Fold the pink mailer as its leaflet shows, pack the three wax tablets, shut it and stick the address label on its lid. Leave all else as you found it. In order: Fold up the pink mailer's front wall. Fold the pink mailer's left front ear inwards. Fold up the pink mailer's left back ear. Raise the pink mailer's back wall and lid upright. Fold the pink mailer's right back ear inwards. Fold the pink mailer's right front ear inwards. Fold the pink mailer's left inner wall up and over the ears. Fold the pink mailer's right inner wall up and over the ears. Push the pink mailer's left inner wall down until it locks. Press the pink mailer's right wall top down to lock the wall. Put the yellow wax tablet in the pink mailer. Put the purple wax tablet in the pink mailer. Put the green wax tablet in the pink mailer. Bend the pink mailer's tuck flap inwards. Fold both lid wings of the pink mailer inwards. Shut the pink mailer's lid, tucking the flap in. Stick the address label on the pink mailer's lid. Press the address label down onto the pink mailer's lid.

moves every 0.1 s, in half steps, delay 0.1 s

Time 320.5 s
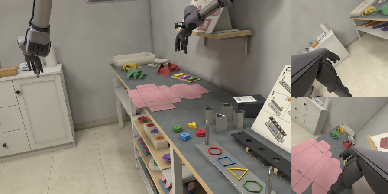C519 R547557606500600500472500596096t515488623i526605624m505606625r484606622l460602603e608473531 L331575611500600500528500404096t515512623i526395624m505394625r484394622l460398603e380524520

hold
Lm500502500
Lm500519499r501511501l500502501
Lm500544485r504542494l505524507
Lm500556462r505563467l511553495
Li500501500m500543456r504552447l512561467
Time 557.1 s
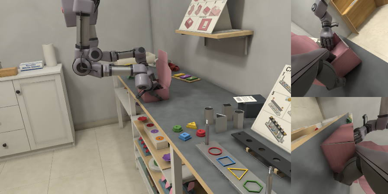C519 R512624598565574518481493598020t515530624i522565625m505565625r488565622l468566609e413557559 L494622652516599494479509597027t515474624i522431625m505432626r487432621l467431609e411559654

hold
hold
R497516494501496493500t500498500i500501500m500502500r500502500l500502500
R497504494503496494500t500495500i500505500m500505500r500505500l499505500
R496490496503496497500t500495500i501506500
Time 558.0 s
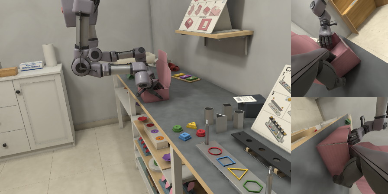C519 R511621598564574520479491597031t515524624i523571625m505570625r487570622l467570609e413558557 L494622652516599494479509597027t515474624i522431625m505432626r487432621l467431609e411560653

R500500500500500500500
hold
hold
R492454486506500528500t500498500i500501500m500502500r500502500l500502500 L500458503t500502501i500498500m500498500r500498500l500498500
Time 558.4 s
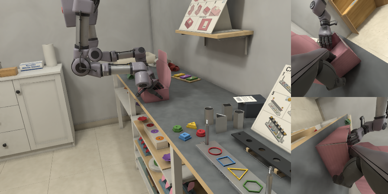C519 R511620598564574520479491597031t515524624i523570625m505570625r487570622l467570609e412558557 L494622652516599494479509597027t515474624i522431625m505432626r487432621l467431609e411560654

R484410467510502555500t500494500i500505500m500506500r499506500l499506500 L496418507t500506501i500495500m500495500r500495500l499495500
R482402442508512568500t500492500i501507500m500508500r499508500l498508500 L487404518497492503500t500509500i501492500m500491500r499491500l498492500
R479422428507526566500m500506500l499506500 L475416534493482504500t500511500i501490500m500490500r499490500l498491500
R472436424506540559500 L453432552489466506500l499493500
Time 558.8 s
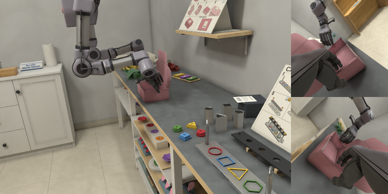C519 R507605589534591522491480598043t515518624i523576625m505576625r487576622l466577610e416558549 L492606655515599494475510596040t515481625i523425626m505425626r487425621l466425609e408559654

R468442425506550551500 L441448559483454508500
R462446428506560542500 L438456557483446511500
R460450435506564534500 L445460547484444513500
R459448434506568531500 L449462542486440514500
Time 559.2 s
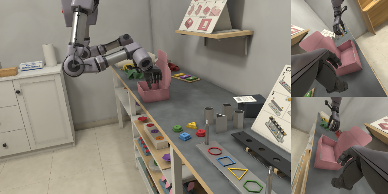C519 R499593574508598518535480592047t515516624i523577625m505578625r486578622l465578609e413552525 L481595666512599489444517581052t515487625i523420625m505420626r486420621l465420609e388557672

R462454439506562528500 L449466540487440516500
R476470462503540517500 L452466540487438516500
R492488486501516507500 L456468535489442514500
R499498501500504500500 L475480525494466508500
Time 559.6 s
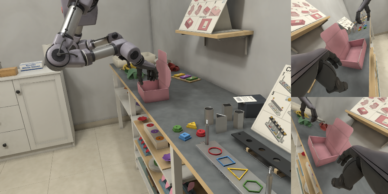C519 R492585563499598520567486573047t515516624i523577625m505578625r486578622l465578609e404538504 L470587674508598483413515548052t515487625i523420625m505420626r486420621l465419609e368545687

L490492510499486501500
hold
R501502499 L499502499500500500500
hold
